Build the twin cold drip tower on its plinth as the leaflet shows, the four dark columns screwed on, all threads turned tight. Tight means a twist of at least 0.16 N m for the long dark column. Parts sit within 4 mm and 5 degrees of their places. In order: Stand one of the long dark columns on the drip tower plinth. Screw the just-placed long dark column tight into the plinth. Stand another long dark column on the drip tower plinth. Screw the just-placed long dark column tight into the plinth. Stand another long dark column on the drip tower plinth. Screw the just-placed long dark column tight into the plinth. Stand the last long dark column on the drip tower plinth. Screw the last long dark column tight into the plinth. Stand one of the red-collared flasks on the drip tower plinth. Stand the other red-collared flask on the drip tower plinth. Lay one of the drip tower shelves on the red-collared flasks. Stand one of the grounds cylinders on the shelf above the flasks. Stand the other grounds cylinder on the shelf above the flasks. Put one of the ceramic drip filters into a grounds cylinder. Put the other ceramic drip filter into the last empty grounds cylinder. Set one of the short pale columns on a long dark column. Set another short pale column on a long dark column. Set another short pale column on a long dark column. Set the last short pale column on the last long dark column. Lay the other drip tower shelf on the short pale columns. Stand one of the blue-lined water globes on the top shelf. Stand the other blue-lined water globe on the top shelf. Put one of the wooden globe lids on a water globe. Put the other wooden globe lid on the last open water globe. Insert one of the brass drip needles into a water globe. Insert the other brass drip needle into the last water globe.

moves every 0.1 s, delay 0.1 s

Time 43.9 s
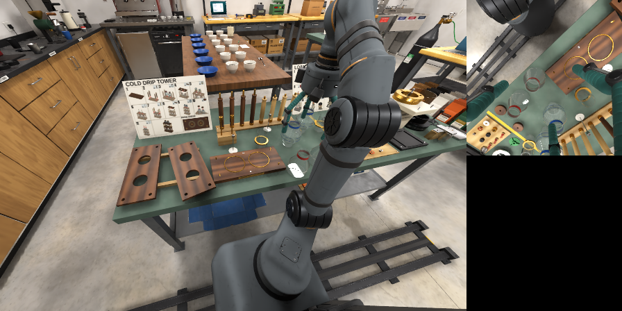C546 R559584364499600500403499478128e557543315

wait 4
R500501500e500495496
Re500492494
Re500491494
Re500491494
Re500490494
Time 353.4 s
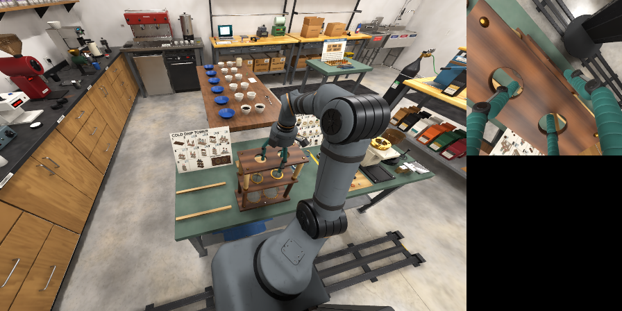C546 R549641376499600500522500402098e559546321

R500498500
R500491500
R500483500
R500477500
R500476501
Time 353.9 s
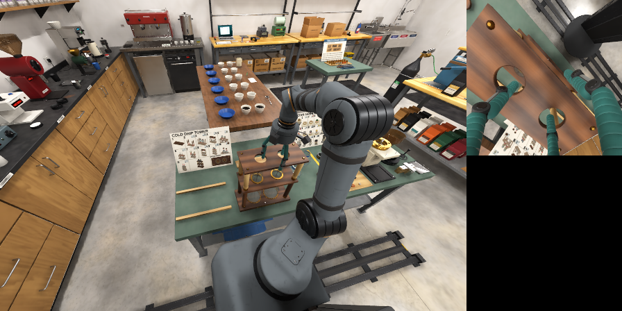C546 R549636376499600500522500402098e560546320

R500484501
hold
hold
hold
B500499500
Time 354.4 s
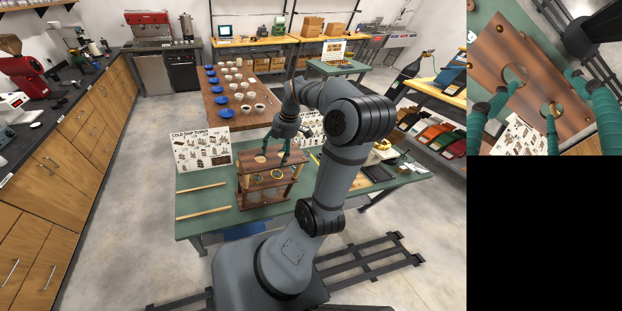C546 R549630376499600500522500402098e559545318

B500493500
B500483500
B500470500
B500459500
B500450500
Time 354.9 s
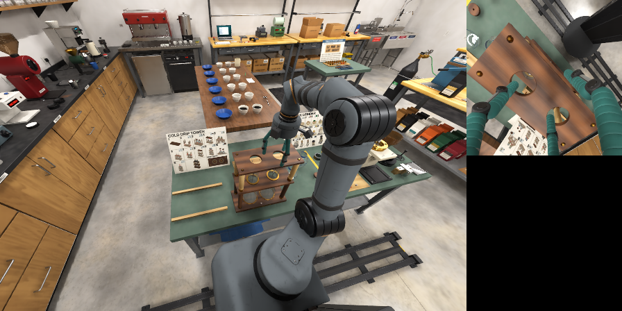C546 R549630376500600500522500402098e560545319

B500443499
B501439499
B501436500
B500437500
B500440500
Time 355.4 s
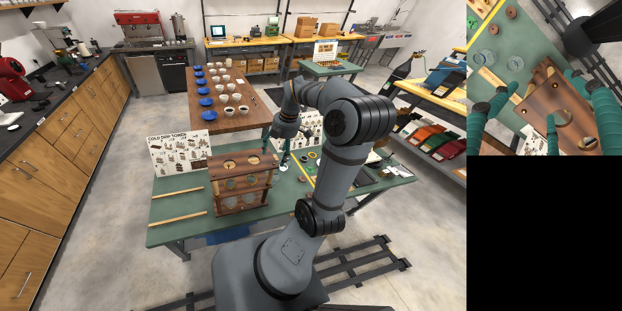C546 R549630376499600500522500402098e559545318

B500447500
B500454500
B500463499
B500474499
B500487500
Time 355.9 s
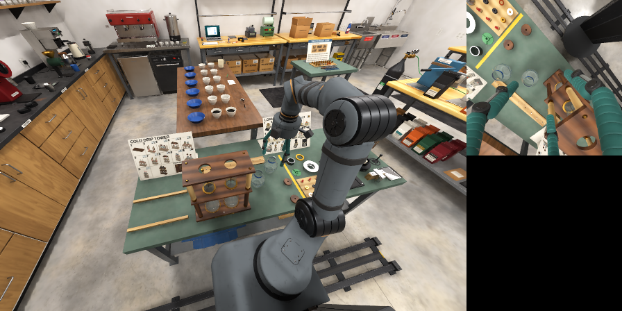C546 R548631376499600500522500402098e558545318

hold
hold
R498500499
hold
hold
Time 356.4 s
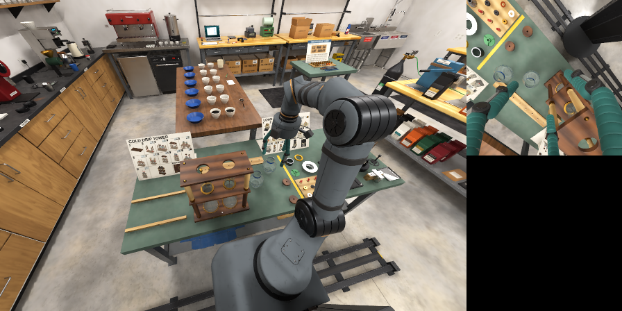C546 R549630376500600500522500402098e560545319

hold
hold
R501490504500500500484
R503484510
R506501521
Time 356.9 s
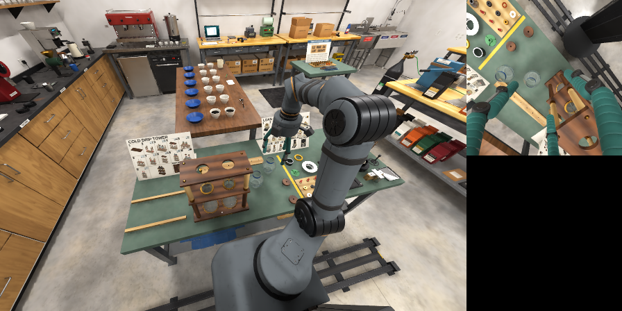C546 R549627377499600500522500402096e559545319

R509524532
R511537538
R511540539
R511540538
R511540537
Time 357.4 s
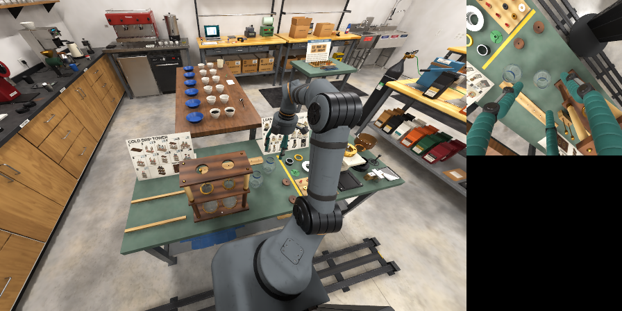C546 R555644397499600499522499402082e559554341

R510540538
R510541539
R511541538
R511540538502500499500
R511540538
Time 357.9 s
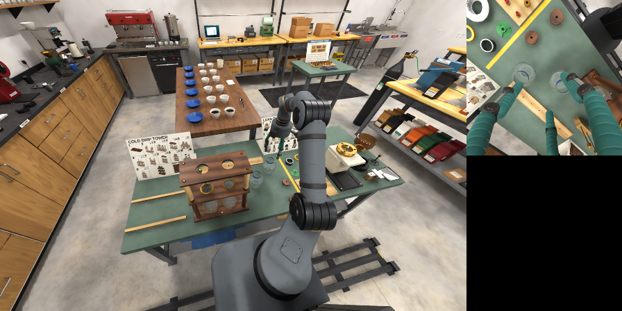C546 R560666417499600499522499402082e560572363

R511541537
R510542533
R508542526
R504535516
R502526507
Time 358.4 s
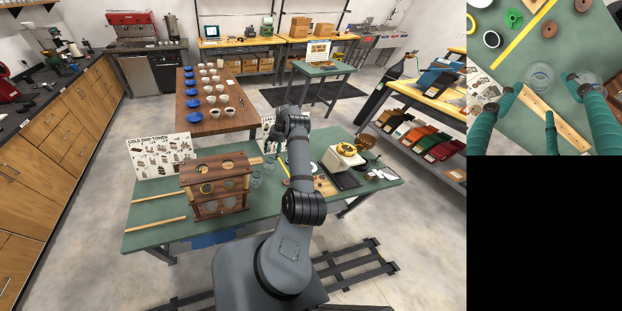C546 R564688431500600499522499402082e560594376

R501514502
R501505501
hold
hold
R498507503
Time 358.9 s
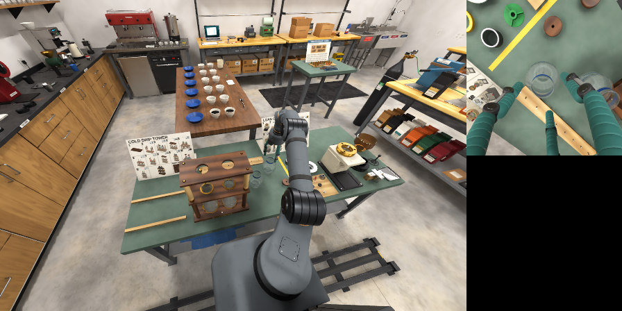C546 R565692432500600500522500402082e560596377

R497515505
R497522504
R499523503
R500520501
R500515500
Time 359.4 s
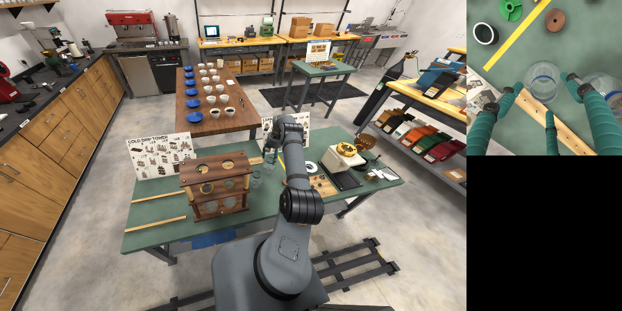C546 R564702434500600500522500402082e559605380

R500508500
hold
hold
hold
R500500500500500500465
hold
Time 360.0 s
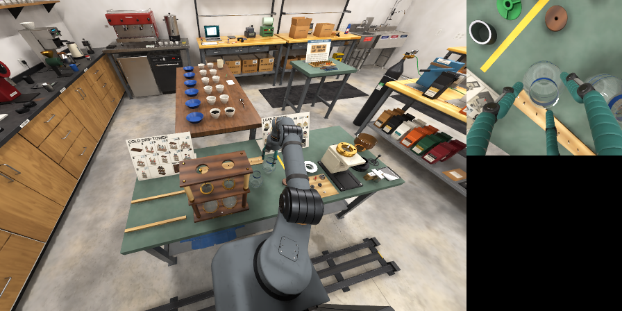C546 R564704434500600500522500402080e559606380

hold
hold
hold
hold
hold
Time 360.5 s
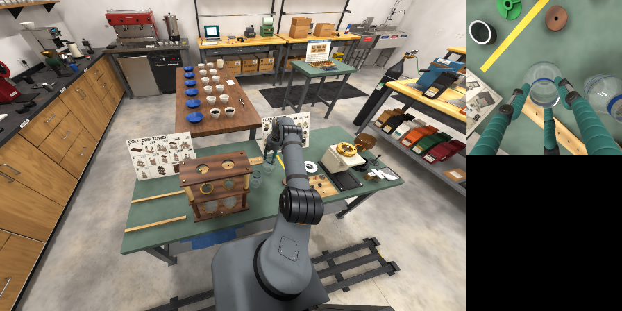C546 R564704434500600500522500402053e559606380

hold
hold
R500500500500500500493
R500500500500500500504
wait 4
R500490500
R500477500
R500462500
R500453499e501475493
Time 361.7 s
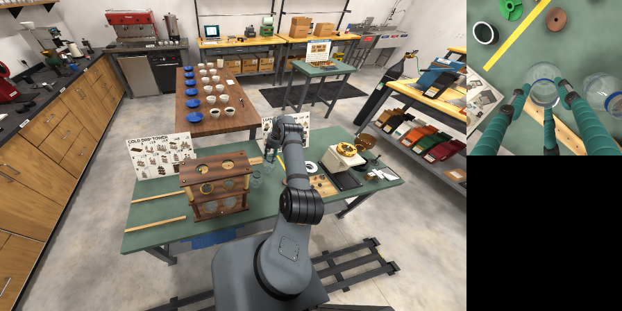C546 R564698434500600500522500402052e559600378

R497448497
R494446496
R488447492
R483449489
R478451486
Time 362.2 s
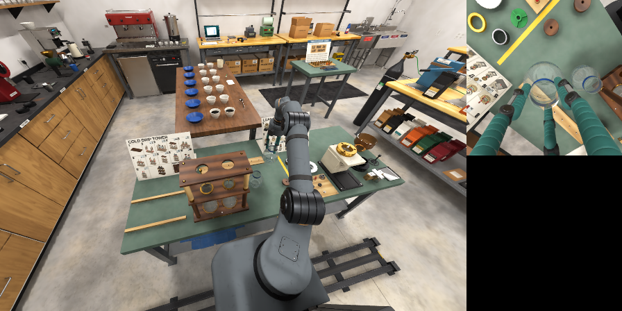C546 R561672432500600501522501402052e557586374

R475453484
R474454483
R474453483
R474453483
R474454483
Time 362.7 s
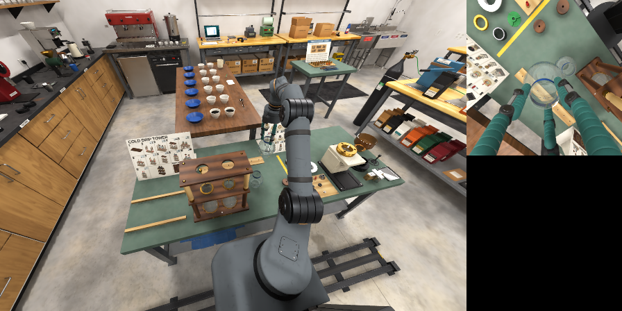C546 R547643423500600501522501402052e548566362

R473454483
R473454483
R473455483
R472457482
R469459480
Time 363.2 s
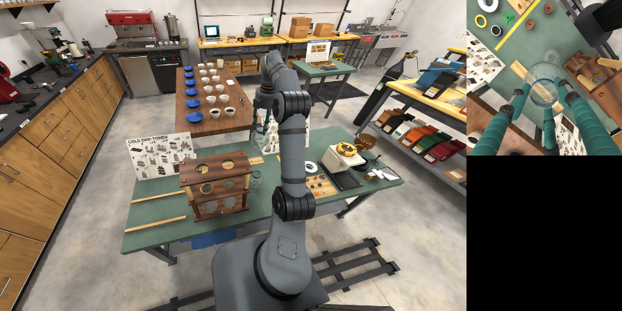C546 R533618414500600501522501402052e539558356

R466462477
R463468474
R461472472
R458477471
R457483470
